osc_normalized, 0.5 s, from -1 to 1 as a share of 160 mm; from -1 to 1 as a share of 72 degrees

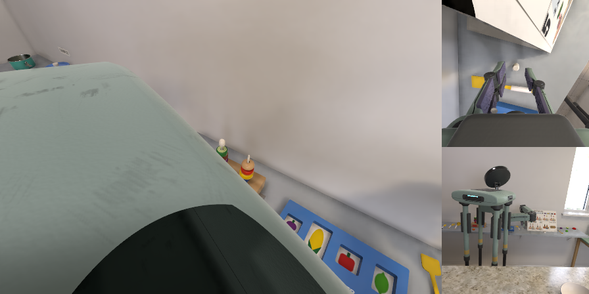R 653 -201 62, 7 -10 -99, -82 -58 0, 38. Base. Camera 201 68 551, 40 59 -70, 83 -56 0

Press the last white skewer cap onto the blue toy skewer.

[-0.001, 0.002, -0.214, 0.000, 0.000, 0.000, 0.47, 0.000, 0.000, 0.000]
